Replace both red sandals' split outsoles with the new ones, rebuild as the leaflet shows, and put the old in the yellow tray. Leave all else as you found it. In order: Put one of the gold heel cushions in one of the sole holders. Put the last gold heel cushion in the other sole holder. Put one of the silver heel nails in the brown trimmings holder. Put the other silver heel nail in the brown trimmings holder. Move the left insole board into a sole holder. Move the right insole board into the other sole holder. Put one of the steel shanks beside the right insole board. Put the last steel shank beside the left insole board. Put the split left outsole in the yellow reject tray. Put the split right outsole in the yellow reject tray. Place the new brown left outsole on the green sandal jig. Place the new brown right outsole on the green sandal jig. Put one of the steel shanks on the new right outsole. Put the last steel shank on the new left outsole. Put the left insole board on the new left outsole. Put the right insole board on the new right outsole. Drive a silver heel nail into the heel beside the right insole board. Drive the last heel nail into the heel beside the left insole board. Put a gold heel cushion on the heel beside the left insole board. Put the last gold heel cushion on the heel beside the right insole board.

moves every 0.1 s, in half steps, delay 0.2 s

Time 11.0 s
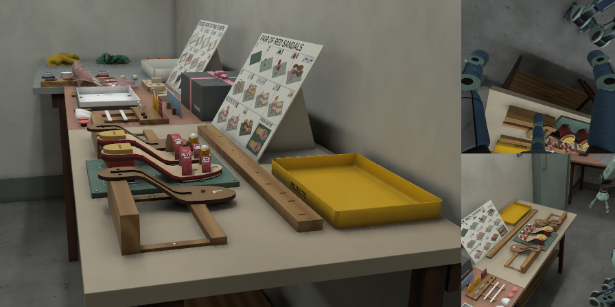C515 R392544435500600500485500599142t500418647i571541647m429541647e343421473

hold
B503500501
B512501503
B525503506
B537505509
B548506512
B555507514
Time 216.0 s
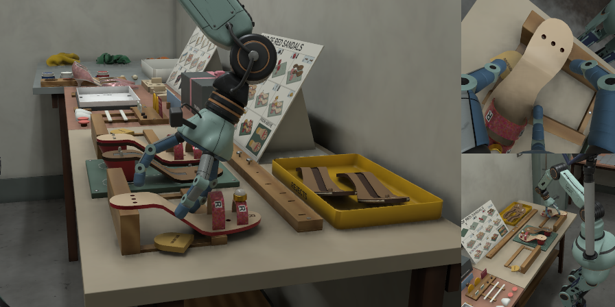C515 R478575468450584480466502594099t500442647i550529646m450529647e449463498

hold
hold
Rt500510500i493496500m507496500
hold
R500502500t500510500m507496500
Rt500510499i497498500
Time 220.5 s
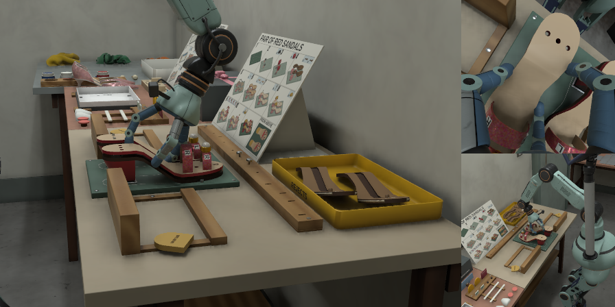C515 R462575533449584481467501594080t500453647i543525647m459525646e443453533

hold
hold
Rt500491500i507504500m493504500
hold
Rt500491500
Rt500491500i506503500m493504500
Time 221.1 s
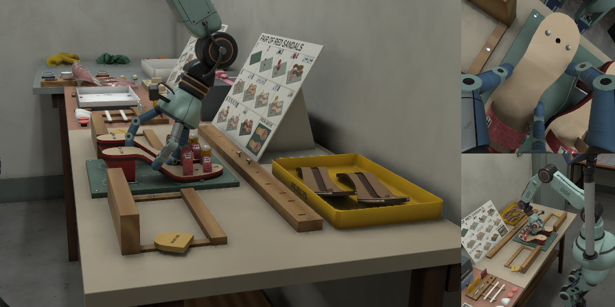C515 R462576532449584481467502594082t500452646i543525647m459526646e443454534

Rt500496500i502501500m495502500
Rm497500500
Rt500501500
Rm500498500
R500502500m500499500
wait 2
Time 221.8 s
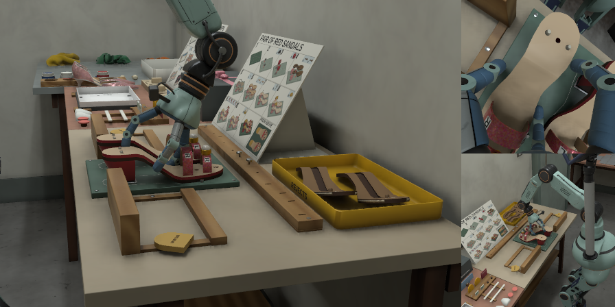C515 R462577533449584481467501594100t500442647i551529647m450529646e443454534

R499488499t500506500i496497499m506496500
R500474500t500512500i491494499m511493500
R500460500i490494500
R503450500t500508500i489494498m511494496
R516442507504496496500t500508497i489494494m510494491
R532442513508492491500t500511491i490494490m512493487
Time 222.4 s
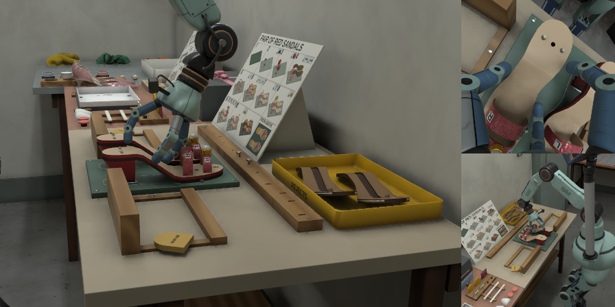C515 R462570532450584481467501594079t500452647i542524646m460523646e440449533

R549460518511488488500t500511488i489494488m510494490
R561484522515484484500t500511489i490494491m509494494
R567496525515484481500t500509494i490495496m509495498
R566498526515484481500i491495499m505497500
R566500526515482481500t500504499i495497500m505498500
